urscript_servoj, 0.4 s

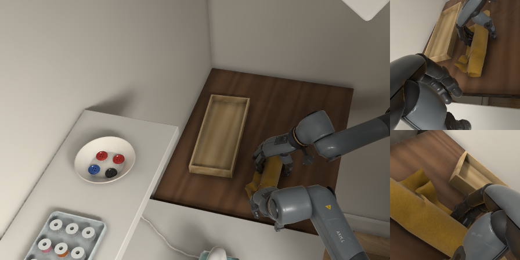R joints 0 20 -42 109 -13 -68 49, 486 -89 17, 3 0 -100, 100 0 3, 58, tips 16 8 123, 27 82 125, 6 83 125, -16 82 121. L joints 10 68 -36 135 53 -51 7, 436 150 120, 0 0 -100, -62 79 0, 34, tips 17 -21 124, 26 -72 125, 6 -72 124, -15 -72 121. Torso joints 711. Base. Camera 289 951 1275, 27 -65 -71, -95 -31 -8
servoj([0.0046, 0.3529, -0.7316, 1.9042, -0.2263, -1.1945, 0.8596]) # right
rq_move(101) # right
set_thumb([0.016, 0.008, 0.123]) # right
set_index([0.027, 0.082, 0.125]) # right
set_middle([0.006, 0.083, 0.125]) # right
set_ring([-0.016, 0.082, 0.121]) # right
servoj([0.1671, 1.1850, -0.6298, 2.3592, 0.9207, -0.8985, 0.1180]) # left
rq_move(164) # left
set_thumb([0.017, -0.021, 0.124]) # left
set_index([0.026, -0.072, 0.125]) # left
set_middle([0.006, -0.072, 0.124]) # left
set_ring([-0.015, -0.072, 0.121]) # left
set_torso([0.711])
set_base([0.000, 0.000, 0.0000])

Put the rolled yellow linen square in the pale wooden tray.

servoj([0.0122, 0.3499, -0.7285, 1.8931, -0.2156, -1.1956, 0.8561]) # right
rq_move(146) # right
set_thumb([0.017, 0.021, 0.123]) # right
set_index([0.026, 0.077, 0.125]) # right
set_middle([0.006, 0.081, 0.125]) # right
set_ring([-0.016, 0.078, 0.121]) # right
servoj([0.1701, 1.1834, -0.6309, 2.3564, 0.9229, -0.8998, 0.1169]) # left
set_thumb([0.017, -0.022, 0.124]) # left
set_index([0.026, -0.073, 0.125]) # left
set_middle([0.006, -0.073, 0.125]) # left
set_base([0.000, 0.000, 0.0004])
